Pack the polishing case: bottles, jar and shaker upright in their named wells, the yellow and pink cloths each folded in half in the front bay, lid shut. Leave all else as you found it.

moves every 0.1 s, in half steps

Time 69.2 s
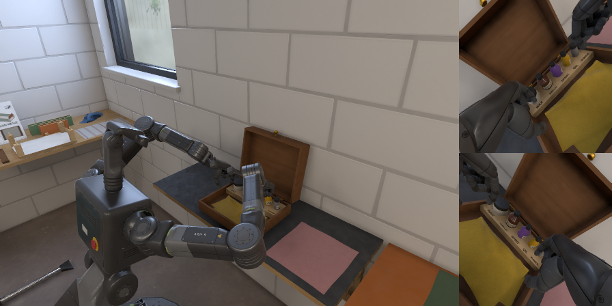C527 R529685498498600502547499588031t515515624i515578625m506544574r491541566l479539559e512648398 L493687535507600500413506452030t515484624i515422625m506457574r490459566l479461559e402627565

R473510486509466510500 L466538489496524475500
R473512486509464510500 L466538489496524475500
R473514486507464509500 L470540489497520480500
R475512487507464509500 L477540492497514486500
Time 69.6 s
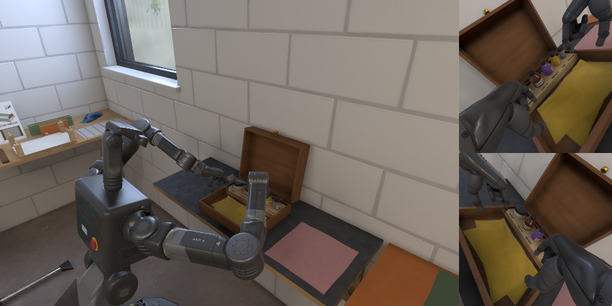C527 R524687495490599506524496597031t515515624i515578625m506544574r491541566l479539559e510652393 L487695532522597495408519465030t515484624i515422625m506457574r490459566l479461559e393633574

R475510487509464510500 L485544494498508493500
R473512486509464510500 L489548494
R473512486509464510500 L492544497e509528505
R473510486510464508500e499512496 L494534498e508520503
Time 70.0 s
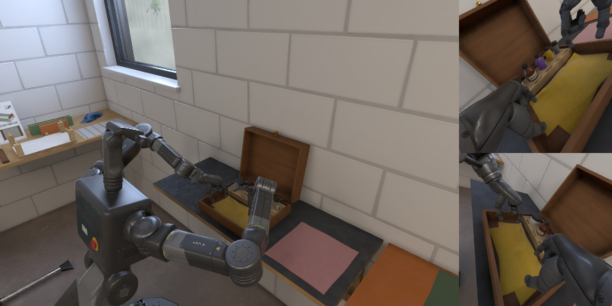C527 R519690493481598510499490600031t515515624i515578625m506544574r491541566l479539559e509656391 L486704532524597494408521467030t515484624i515422625m506457574r490459566l479461559e393641577

R473512486509462510500e500508500 L496524501e506512502
R473512488509462510500 L498514499
R474514488509464510500 L498510499
R476514489508464507500
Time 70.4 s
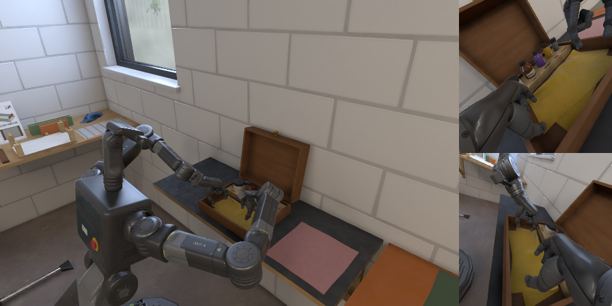C527 R514693490473596510475483595031t515515624i515578625m506544574r491541566l479539559e510658391 L486706531524597494408521467030t515484624i515422625m506457574r490459566l479461559e394642577

R480518491506470507500
R483524494504476506500
R488536493503486503500 Lt501501501
R489544494
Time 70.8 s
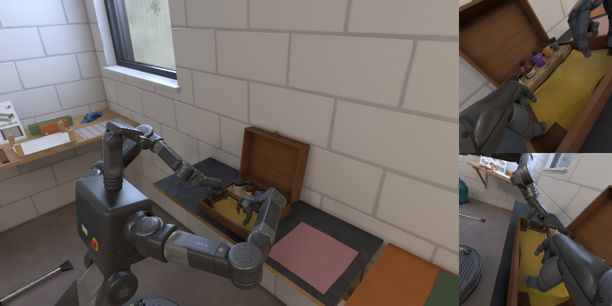C527 R511699489468594509462479590031t515515624i515578625m506544574r491541566l479539559e511661392 L486706532523597494408520467030t515484624i515422625m506457574r490459566l479461559e394642577

R491544495 Lt501502501
R492536497
R496528499
R498518499
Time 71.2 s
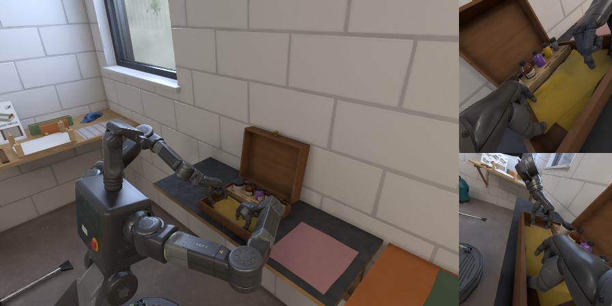C527 R510706488468594509462479590030t515516624i515578625m506544574r491541566l479539559e510663391 L486706532523597494408520467030t515484625i515422625m506457574r490459566l479461559e394642577

R500508500
hold
Rt500499500
Lt501503500
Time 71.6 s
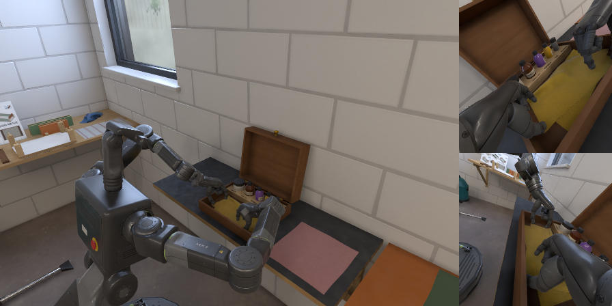C527 R510707488469595509462479590030t515516624i515578625m506544574r491541566l479539559e510663392 L486706532523597494408520467029t515483625i515422625m506457574r490459566l479461559e394642577

hold
Lt501504500
hold
Rt499498500
Lt501505500
L496502499
R496500499t500497501 L496500499
R498500499 L495500496
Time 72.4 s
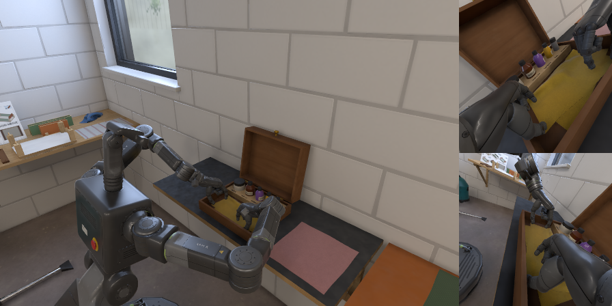C527 R510706488469595508462479590030t515516624i515578625m506544574r491541566l479539559e510663392 L486706532523597494408520467030t516485624i515422625m506457574r490459566l479461559e394642577

R503500497 L495500492t500505501
R508500496 L495500485
R512500496 L494500483
R511500498 L494502481t500503500
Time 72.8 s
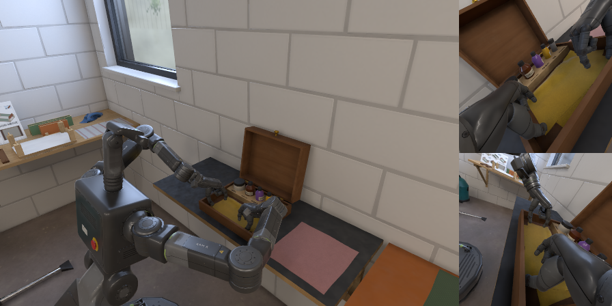C527 R512706488468595509462479590030t516516625i515578625m506544574r491541566l479539559e510663392 L485706530524597494408520467032t515487625i515422625m506457574r490459566l479461559e395642576

R513500498 L494502481t500502500
R509500499t497496500 L495502485t500501500
hold
Lt501501500
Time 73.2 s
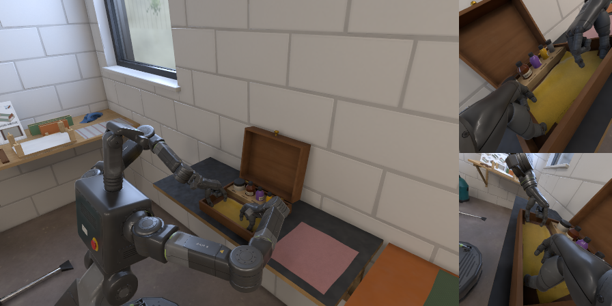C527 R514706487468594509462479590030t516515625i515578625m506544574r491541566l479539559e511663392 L485706527524597494408520467032t515486625i515422625m506457574r490459566l479461559e396642576

Lt501501500
Rt497497499
Rt497497499
Lt500501500
Rt497497500
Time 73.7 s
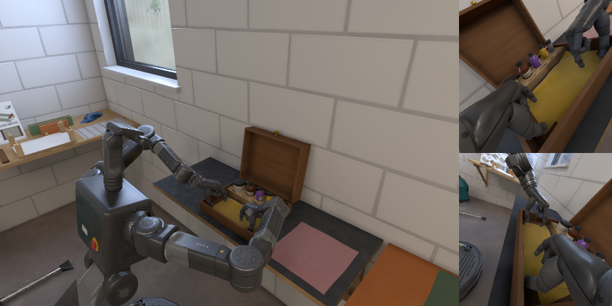C527 R514707487468595508462479590031t515515624i515578625m506544574r491541566l479539559e511663392 L485706527524597494408520467031t515485624i515422625m506457574r490459566l479461559e396643576

R498500499
hold
hold
Rt498498501
hold
Rt499498501
Rt499498500 Lt499502500
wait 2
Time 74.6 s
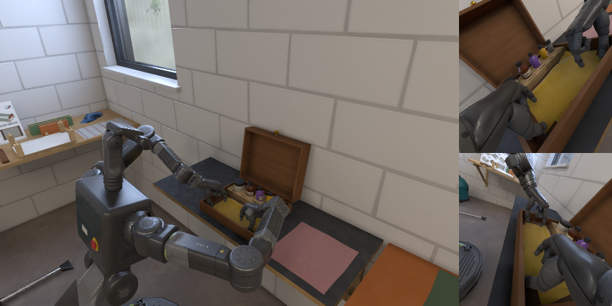C527 R514706487469595508462479590031t514515624i515578625m506544574r491541566l479539559e511663392 L485706527524597494408520467030t515484624i515422625m506457574r490459566l479461559e396643576

Rt500498500
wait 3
Rt500498500
hold
hold
Lt499503501
Rt501498500
hold
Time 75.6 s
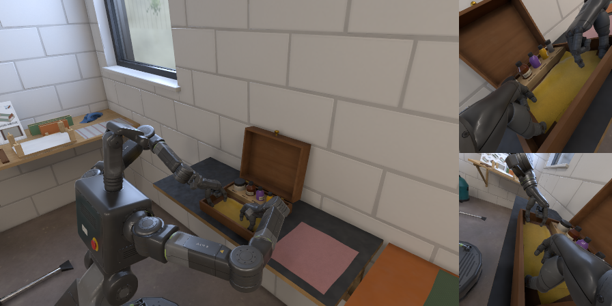C527 R514706487469595508462479590031t515515624i515578625m506544574r491541566l479539559e511663392 L485706527524597494408520467030t515484625i515422625m506457574r490459566l479461559e396642576

hold
Rt501498501
hold
hold
Lt500504499
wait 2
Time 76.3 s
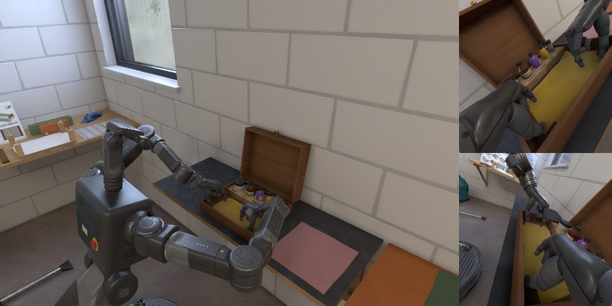C527 R514706487469595508462479590030t515516625i515578625m506544574r491541566l479539559e511663392 L485706527524597494408520467031t515485624i515422625m506457574r490459566l479461559e396643576

hold
Rt500497500
hold
Lt500502501
hold
hold
Lt501502500
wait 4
Lt500501500
Rt499497499
hold
Rt499497500
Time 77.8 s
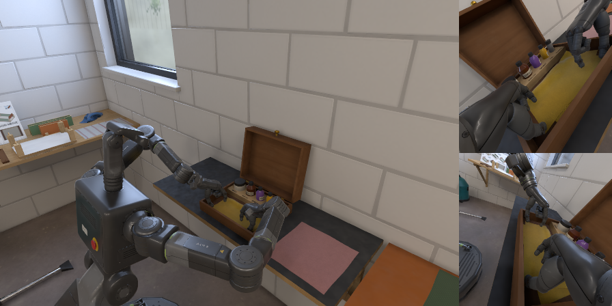C527 R514706487469595509462479590031t515515624i515578625m506544574r491541566l479539559e511663392 L485706527523597494408520467030t515485624i515422625m506457574r490459566l479461559e396643576

R498500499 Lt500501501
hold
hold
Lt500502500
hold
hold
hold
Rt500498501
hold
Lt500503500
hold
Rt501498500
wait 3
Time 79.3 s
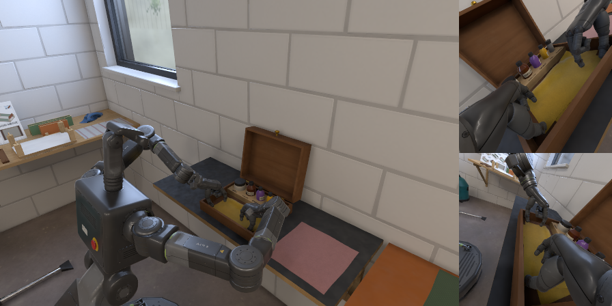C527 R514706487469595508462479590031t515515625i515578625m506544574r491541566l479539559e511663392 L485706527524597494408520467030t515485624i515422625m506457574r490459566l479461559e396643576

Lt500503500
hold
hold
hold
hold
hold
Rt500497500
hold
hold
hold
hold
hold
hold
Rt500498500
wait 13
Lt499502500
hold
hold
hold
Rt500498501
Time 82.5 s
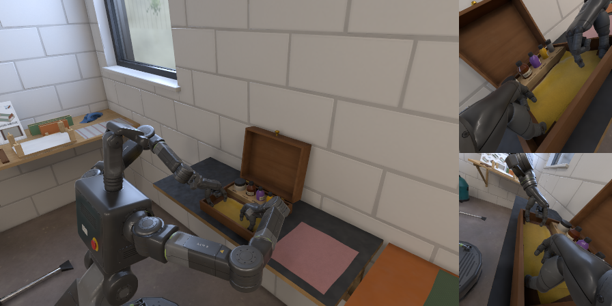C527 R514706487469595508462479590031t515515624i515578625m506544574r491541566l479539559e511663392 L485706527524597494408520467030t515485624i515422625m506457574r490459566l479461559e396643576

hold
hold
Lt500502501
hold
Rt500497500
hold
Lt501503500
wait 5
Rt499497499 Lt501503499
hold
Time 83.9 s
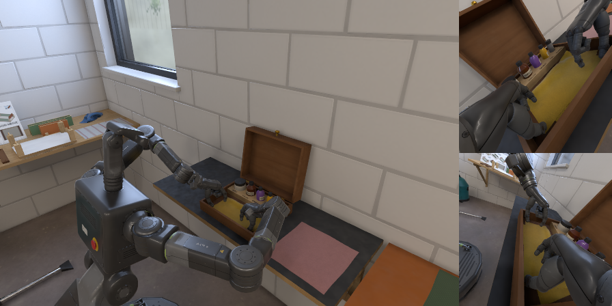C527 R514706487469595508462479590031t515515624i515578625m506544574r491541566l479539559e511663392 L485706527523597494408520467031t515485624i515422625m506457574r490459566l479461559e396642576

hold
Rt500497500
hold
Lt500502501
Rt500498501 Lt499502501
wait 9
Lt499502500
hold
hold
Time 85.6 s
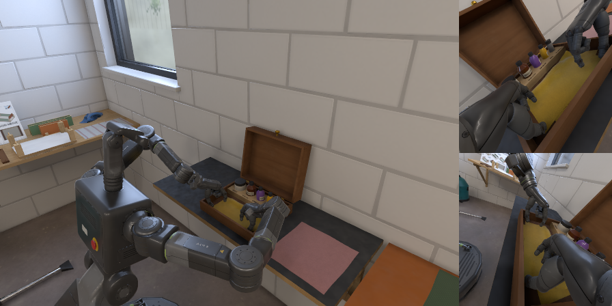C527 R514706487469595508462479590031t515515624i515578625m506544574r491541566l479539559e511663392 L485706527523597494408520467030t515484624i515422625m506457574r490459566l479461559e396642576

Rt501498500
hold
Rt501497501
hold
hold
Lt500503501
hold
Rt500497500
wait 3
Lt500504500
hold
Rt500497499
Lt500504499
hold
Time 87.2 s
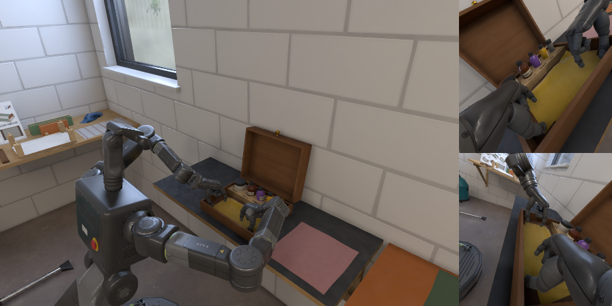C527 R514707487469595508462479590031t515515624i515578625m506544574r491541566l479539559e511663392 L485706527523597494408520467030t515485625i515422625m506457574r490459566l479461559e396642576

hold
hold
Rt500497501
Lt500502501
hold
hold
hold
Lt500502500
Rt500498500
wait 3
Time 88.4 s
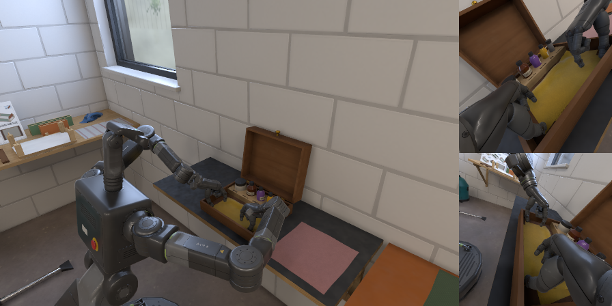C527 R514706487469595508462479590031t515515624i515578625m506544574r491541566l479539559e511663392 L485706527523597494408520467031t515485624i515422625m506457574r490459566l479461559e396642576

L498490499
L499480497499504497500
Rt499498501 L503478491497516497500t500501500
L504484484494526498500t500499500e489490502
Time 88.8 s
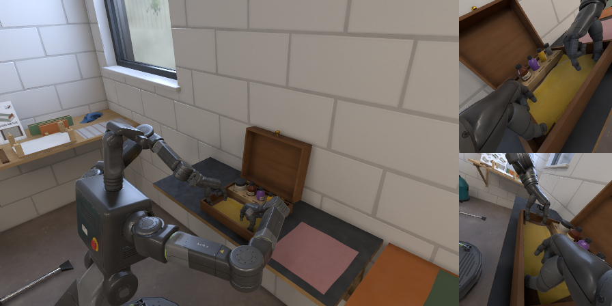C527 R514706487469595508462479590031t515515625i515578625m506544574r491541566l479539559e511663392 L485704525524597491406521473032t515487624i515422625m506457574r490459566l479461559e395642576

L508488479494534500500t500498500
L507490475494538500500
L508492473492540499500
L507494475492538499500
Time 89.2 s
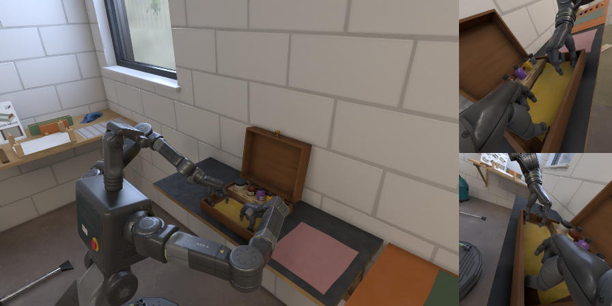C527 R514706487469595508462479590030t515516625i515578625m506544574r491541566l479539559e511663392 L487702520520596481402520497031t515485624i515422625m506457574r490459566l479461559e393640576

L507496475492538499500
L505502474494540500500e514476484
L504508476494540500500e518486485
Rt500497499 L504510478496536499500e518522498
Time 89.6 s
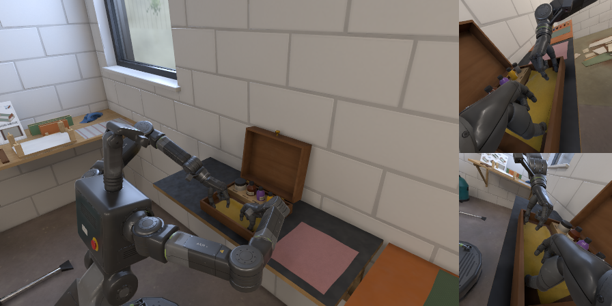C527 R514706487469595509462479590030t515516625i515578625m506544574r491541566l479539559e511663392 L488703515513595472405520522031t515485624i515422625m506457574r490459566l479461559e396636574

L501512481496530499500e514550509
L498510487496524501500
L498510493498514499500
L495512496
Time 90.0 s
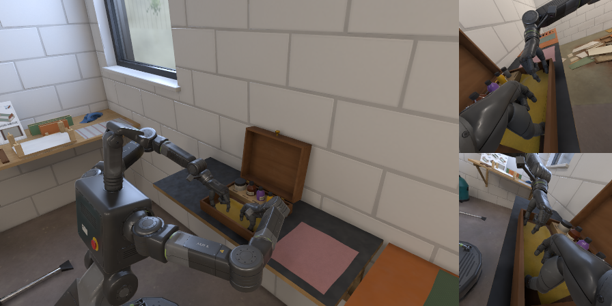C527 R514707488469595508462479590031t515515624i515578625m506544574r491541566l479539559e511663392 L489706512510595469409521535031t515485624i515422625m506457574r490459566l479461559e397646576

L496506501
R501500498t500497501 L494502504
L490502509
R502500501 L489502513
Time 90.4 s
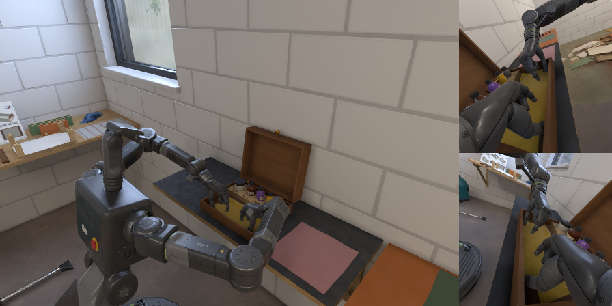C527 R515706487469595509462479590030t516516624i515578625m506544574r491541566l479539559e511663392 L488706513510595469409521535029t516483624i515422625m506457574r490459566l479461559e397646576

R502500501 L489500513t499502500
R504500501 L489500513t499503500
R504500499 L487500512
L488500510t499503500
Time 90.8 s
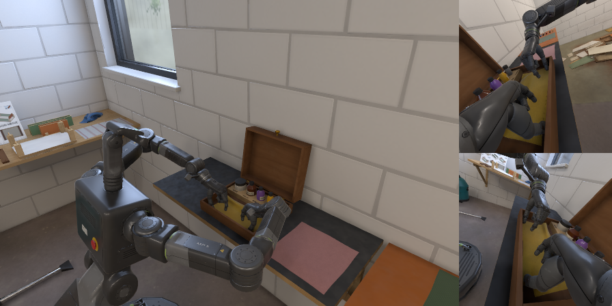C527 R516707488468595509462479590030t517516625i515578625m506544574r491541566l479539559e511663393 L486706516510595469409521535029t516483624i515422625m506457574r490459566l479461559e394647578

Rt497496500
R500500500 L497500503t499503500
hold
Rt496496500 Lt498504501
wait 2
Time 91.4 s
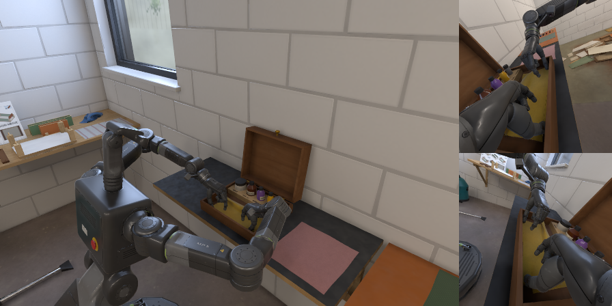C527 R516706488468594509462479590030t516516624i515578625m506544574r491541566l479539559e511663393 L486706516510595469409521535029t516484624i515422625m506457574r490459566l479461559e393648578

hold
Rt496495500
Lt498505500
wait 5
Lt499505499
hold
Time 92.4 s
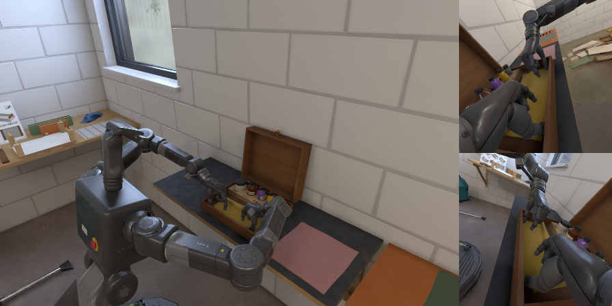C527 R516706488468595509462479590031t514515624i515578625m506544574r491541566l479539559e511663393 L486706517510595469409521535030t515485624i515422625m506457574r490459566l479461559e393648578

hold
hold
hold
Rt498495500 Lt500503501
